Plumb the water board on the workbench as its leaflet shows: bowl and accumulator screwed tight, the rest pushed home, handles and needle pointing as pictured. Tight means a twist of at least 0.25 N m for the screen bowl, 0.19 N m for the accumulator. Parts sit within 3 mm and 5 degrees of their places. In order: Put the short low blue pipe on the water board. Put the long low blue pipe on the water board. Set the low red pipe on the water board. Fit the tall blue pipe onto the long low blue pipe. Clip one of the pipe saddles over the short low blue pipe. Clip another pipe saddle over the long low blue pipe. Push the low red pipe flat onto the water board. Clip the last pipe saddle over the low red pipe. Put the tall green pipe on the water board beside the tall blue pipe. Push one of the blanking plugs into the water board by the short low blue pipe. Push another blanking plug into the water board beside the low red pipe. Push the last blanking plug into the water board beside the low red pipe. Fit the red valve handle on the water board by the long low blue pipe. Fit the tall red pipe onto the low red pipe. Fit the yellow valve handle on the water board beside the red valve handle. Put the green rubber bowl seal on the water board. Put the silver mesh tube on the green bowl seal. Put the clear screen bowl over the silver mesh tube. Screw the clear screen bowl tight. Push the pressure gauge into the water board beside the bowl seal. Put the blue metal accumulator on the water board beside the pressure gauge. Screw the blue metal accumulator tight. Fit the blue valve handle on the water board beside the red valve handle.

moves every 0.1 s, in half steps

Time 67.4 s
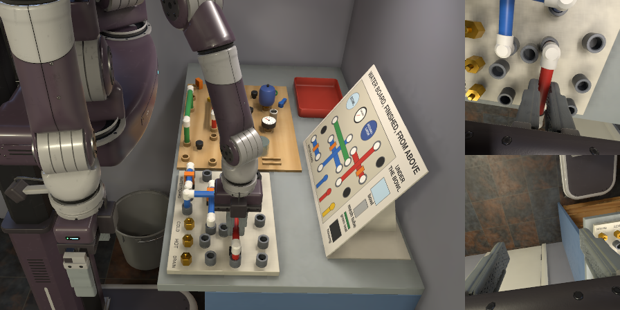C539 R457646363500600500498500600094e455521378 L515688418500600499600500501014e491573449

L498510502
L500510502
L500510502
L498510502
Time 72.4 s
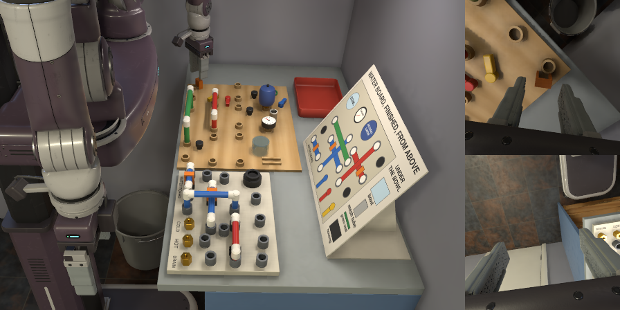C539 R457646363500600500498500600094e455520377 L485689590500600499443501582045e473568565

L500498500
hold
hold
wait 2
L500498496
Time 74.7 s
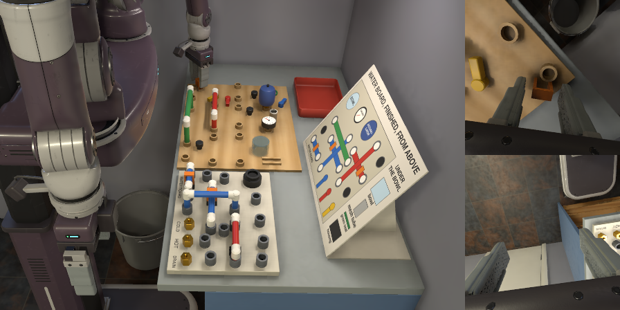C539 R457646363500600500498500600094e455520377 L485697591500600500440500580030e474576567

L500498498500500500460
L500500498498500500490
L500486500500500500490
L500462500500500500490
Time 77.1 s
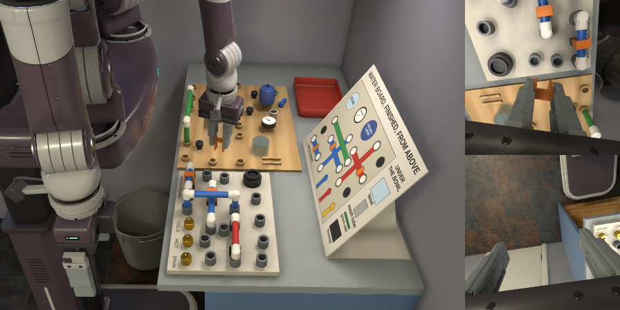C539 R457646363500600500498500600094e455520376 L505671470500600502404499529024e487548482

L521504368496480500500
L521504368496480500500
L521506368496480500500
L519512370498480500500
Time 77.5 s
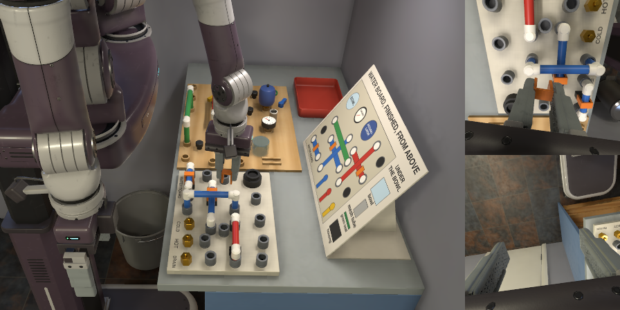C539 R457646363500600500498500600094e455520376 L509672445500600501401499517024e486553467

L519524376498480498500
L519536380498482498500
L517538396496484500500
L513534418496488500500
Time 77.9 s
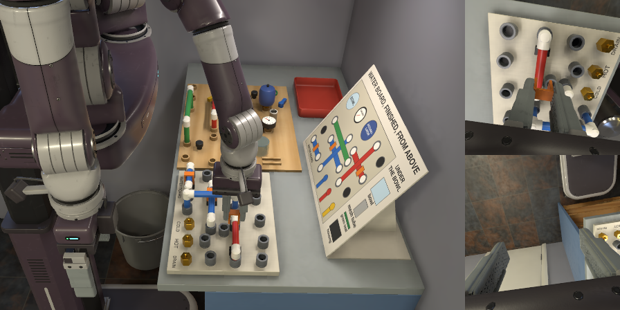C539 R457646362500600500498500600094e455520376 L514679420499600501400499503024e488567453

L509524444496492498500
L504514468
L500504486498498498500
hold
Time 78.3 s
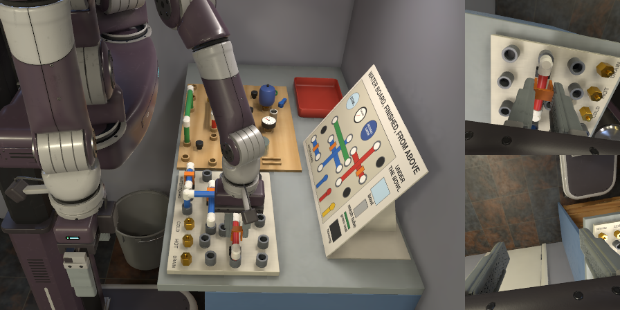C539 R457646363500600500498500600094e455520376 L515682412500600500400500499024e488573449

L498500500
hold
hold
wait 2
L500498506
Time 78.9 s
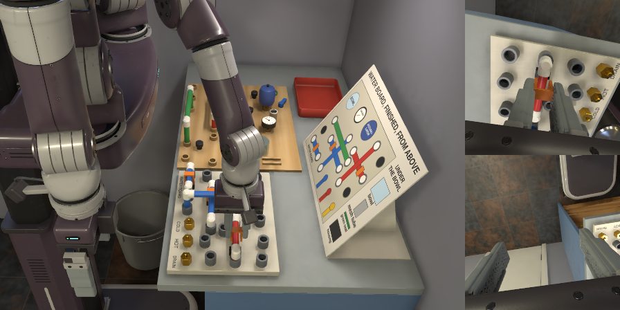C539 R457646363500600500498500600094e455520376 L515683412500600500400500499024e488573449

hold
hold
hold
L498502502
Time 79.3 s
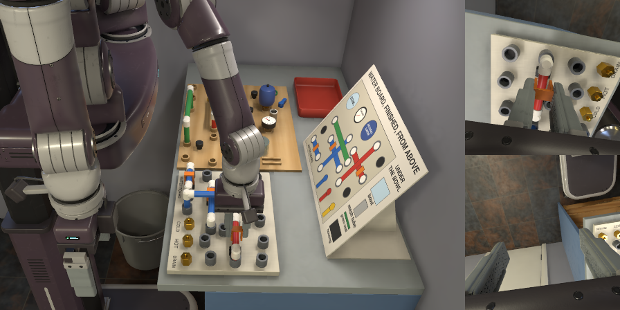C539 R457646363500600500498500600094e455520376 L515682412500600500400500499024e488573449

L496506504500498500500
L496508504
L498510504
L500510502
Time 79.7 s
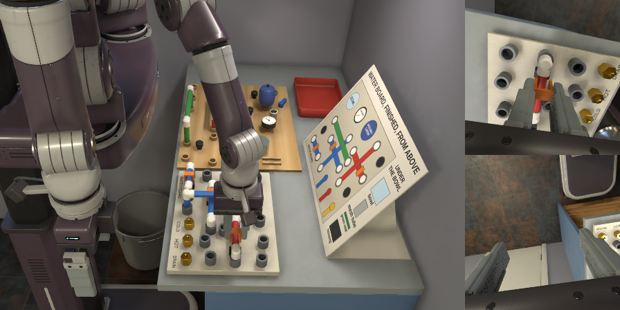C539 R457646363500600500498500600094e455520376 L515685413500600500400500499024e488574449

L500510502
L500510502
L498510502
L498508502
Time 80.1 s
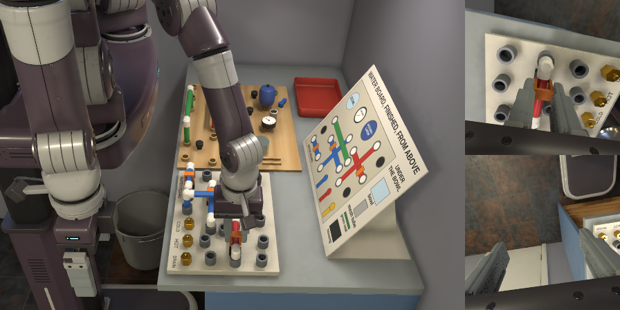C539 R457646363500600500498500600094e455520376 L515687413500600500400500499024e488576448

L500510502
L500510502
L498510502
L498510502
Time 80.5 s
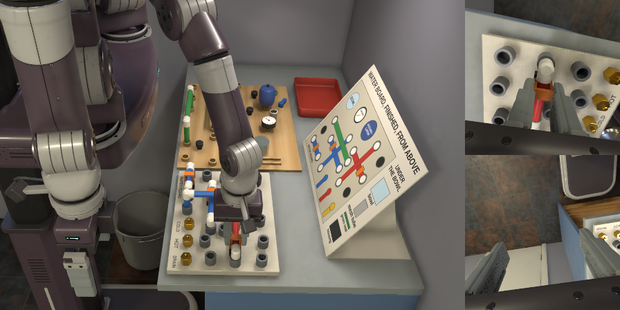C539 R457646363500600500498500600094e455520376 L515690413500600500400500499024e488578448

L500510502
L500510502
L498508502
L498504502
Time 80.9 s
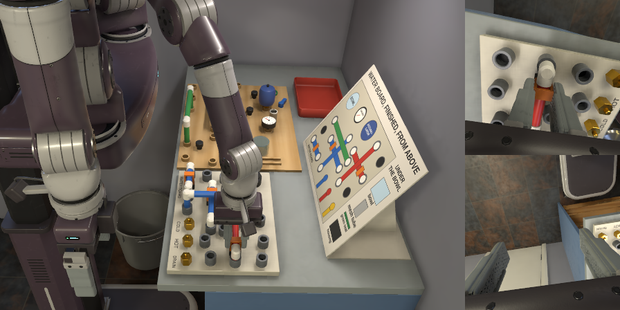C539 R457646363500600500498500600094e455520376 L515691412500600500400500499024e489580448

L498504504
hold
hold
L500498502500500500500
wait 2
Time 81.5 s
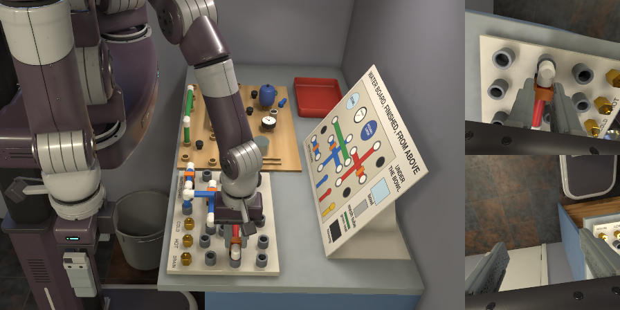C539 R457646363500600500498500600094e455520376 L515691412500600499400500499024e489580448

hold
L500498502500500500514
L500498502500500500508
hold
hold
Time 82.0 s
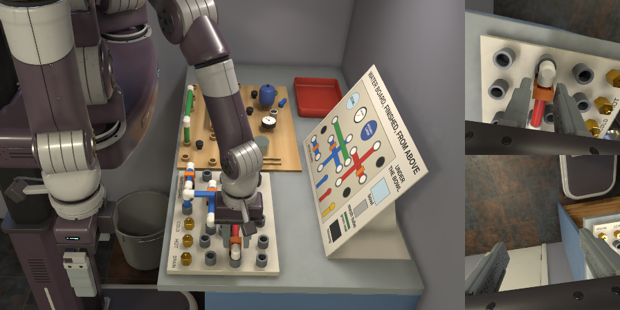C539 R457646363500600500498500600094e455520376 L515691412500600499400500499032e489580448

L498496502
L498478502
L496458506500502500500
L492448522502522500500
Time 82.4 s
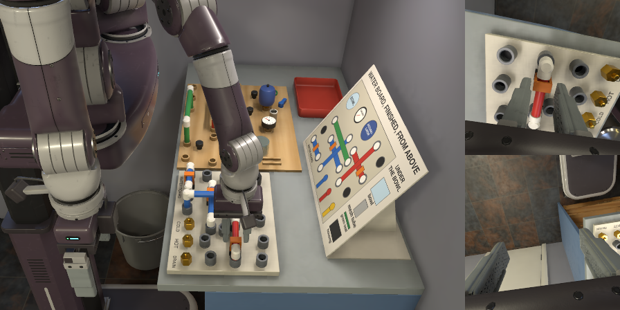C539 R457646363500600500498500600094e455520376 L514686413500600499400500501032e488576449

L488448544502546502500
L481460566500570502500
L477476578500584502500
L477486582502590502500
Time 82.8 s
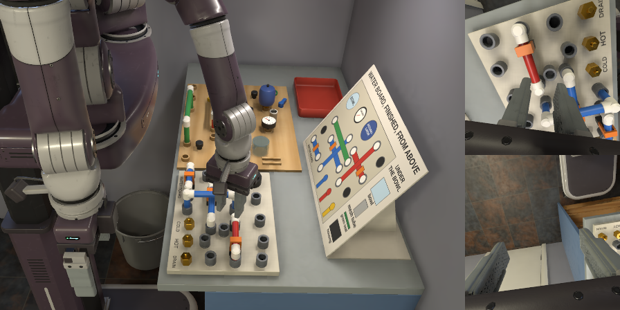C539 R457646363500600500498500600094e455520376 L511678427500600499414500551032e487564455

L477488584502590502500
L475492584500590502500
L475494582500590500500
L477496582502590500500
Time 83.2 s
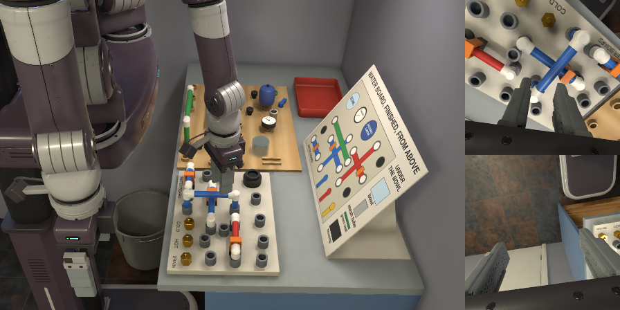C539 R457646363500600500498500600094e455520376 L506677441500600499456501590032e486557463

L475496584502592502500
L475496584502592502500
L477496584500590500500
L477496584500590500500e500486542
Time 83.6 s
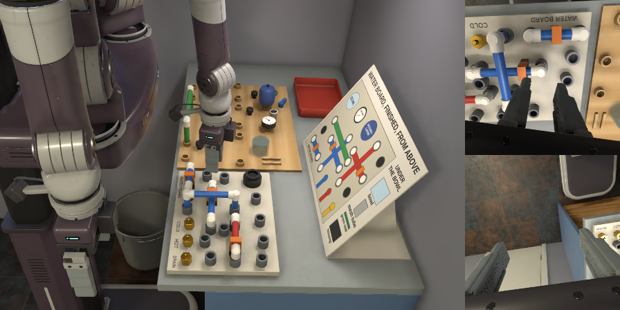C539 R457646363500600500498500600094e455520376 L501676461500600499529501596032e486552472

L475496584502590502500e497488546
L475496584502590502500e499490548
L477496582500590500500e501490550
L477496582500592500500
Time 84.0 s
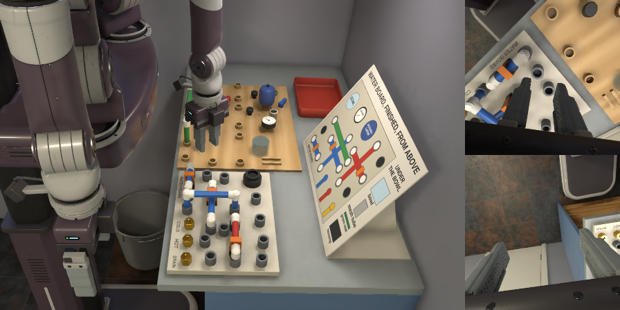C539 R457646363500600500498500600094e455520376 L496676478501600500582500557032e487550482

L477494584500590502500
L477494590500582502500
L473494602502570500500
L467494618502544498500
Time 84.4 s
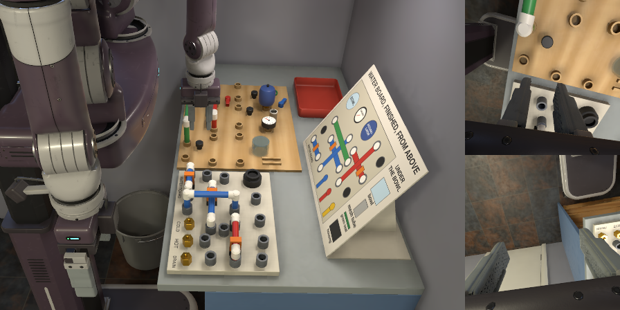C539 R457646363500600500498500600094e455520376 L491675495500600499600500509032e485548497

L465496628502518498500
L465498626
L467500622
L473500604
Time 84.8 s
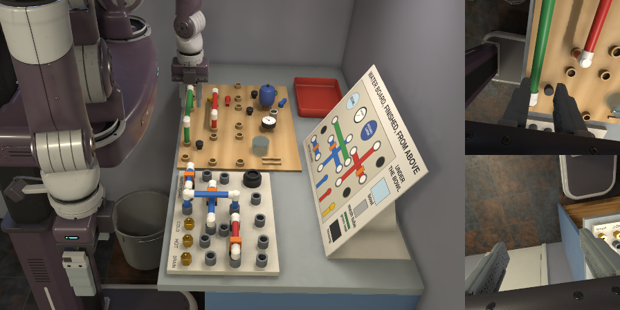C539 R457646363500600500498500600094e455520376 L483675524501600498600499501032e477548519

L479500580
L487500554
L492500532
hold
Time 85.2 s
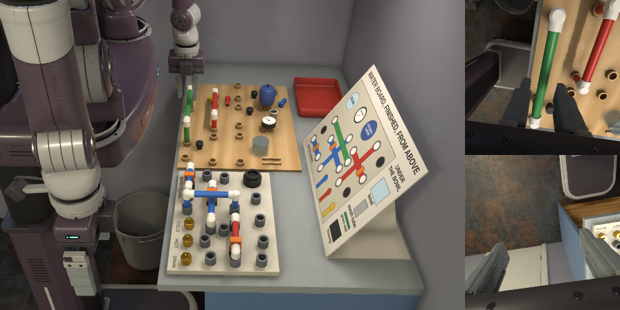C539 R457646363500600500498500600094e455520376 L480675533501600500600499501032e474549528

L500498506
hold
hold
hold
L500500500
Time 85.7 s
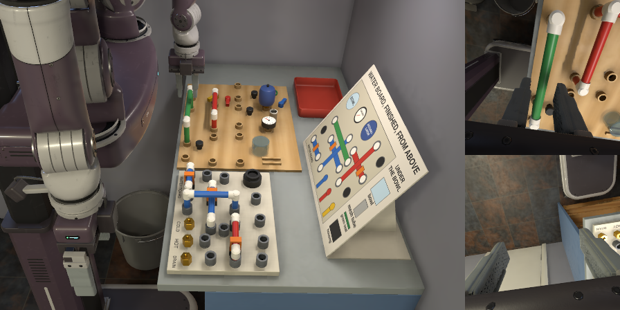C539 R457646363500600500498500600094e455520376 L480675534500600500600500501032e473549528

Re502498484 L500504498
L502512498
L504520496
L502528498
